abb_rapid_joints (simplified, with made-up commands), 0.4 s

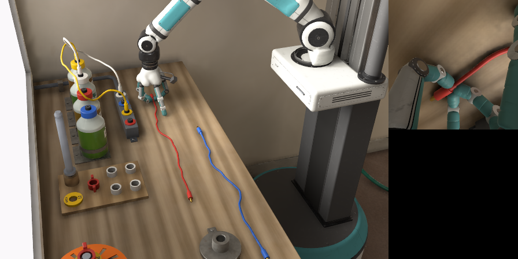R joints 21 45 93 0 42 -13, 602 -204 0, 0 0 -100, 99 -13 0, 6, tips 0 -12 131, 108 -35 133, 5 6 131, -7 10 132, -108 -35 134. Torso joints 640. Base. Camera 909 1335 998, -24 -77 -59, -95 30 0
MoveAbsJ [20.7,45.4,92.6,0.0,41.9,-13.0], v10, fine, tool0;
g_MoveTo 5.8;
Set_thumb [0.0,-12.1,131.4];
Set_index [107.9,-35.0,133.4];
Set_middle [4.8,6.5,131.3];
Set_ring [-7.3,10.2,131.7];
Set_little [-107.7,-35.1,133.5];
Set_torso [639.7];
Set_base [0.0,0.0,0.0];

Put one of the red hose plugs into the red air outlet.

MoveAbsJ [20.7,45.4,92.5,0.0,42.0,-13.0], v10, fine, tool0;
g_MoveTo 0.0;
Set_thumb [0.0,-1.2,122.6];
Set_index [100.8,-32.6,139.4];
Set_middle [-0.9,-1.6,123.5];
Set_ring [-0.7,0.4,123.9];
Set_little [-100.9,-32.8,139.5];
Set_base [0.0,-0.1,0.0];
